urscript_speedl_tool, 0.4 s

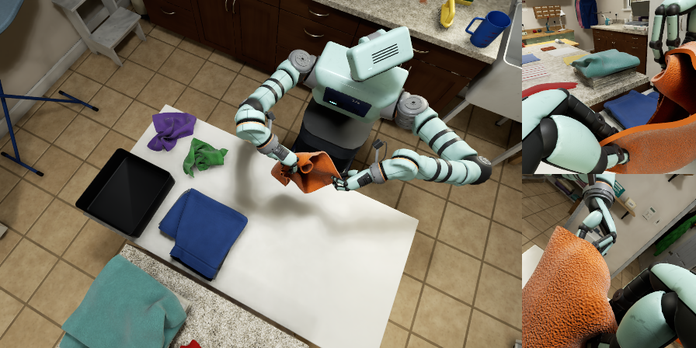R 99 830 356, 21 98 -5, 78 -20 -59, 6, tips 9 20 104, 18 38 104, 3 40 106. L 244 868 336, -54 74 40, 65 7 75, 0, tips 14 -33 104, 18 -42 105, 3 -42 105. Base. Camera 2014, 1 93 37, 100 -1 0

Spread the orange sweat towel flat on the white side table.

speedl(in_tool([0.012, 0.002, 0.008, 0.02, 0.04, 0.29]), a=5) # right
rq_move(255) # right
set_thumb([0.000, 0.000, 0.000]) # right
set_index([0.000, 0.000, 0.000]) # right
set_middle([0.000, 0.000, 0.000]) # right
speedl(in_tool([0.062, 0.002, -0.095, 0.24, -0.59, -0.15]), a=5) # left
rq_move(255) # left
set_thumb([0.000, 0.000, 0.000]) # left
set_index([0.000, 0.000, 0.000]) # left
set_middle([0.000, 0.000, 0.000]) # left
set_base([0.000, 0.000, 0.000])
